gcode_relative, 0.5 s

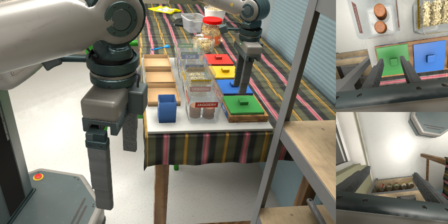R 547 -442 245, 0 0 -100, 0 100 0, 128. L 776 174 122, -1 0 -100, -27 96 0, 50. Base. Camera 682 -825 607, -12 84 -52, 98 17 4

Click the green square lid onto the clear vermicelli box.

T2 G91 G1 X15.6 Y6.5 Z-13.7
